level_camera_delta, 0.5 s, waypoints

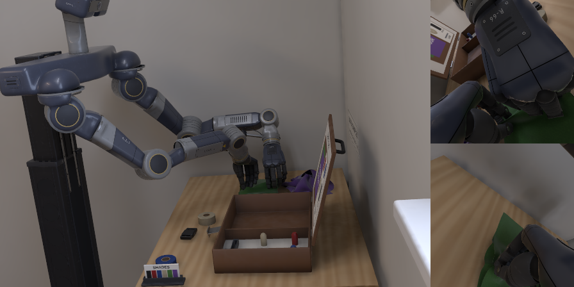R 32 662 1905, 1 100 0, 28 0 96, 0, tips 13 40 125, 17 47 124, 4 49 126, -12 47 122, -28 49 110. L 129 664 1890, 1 100 0, 7 0 100, 1, tips 17 -36 125, 23 -51 126, 4 -52 126, -13 -47 122, -28 -49 109. Base. Camera 696, -3 25 97, 99 10 0

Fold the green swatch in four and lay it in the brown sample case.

R497401484499500494500t504522491i502489496m501495497r500501500 L497401483499500493499t500477491i497513494m500507497r500500500l500499500 B500500500
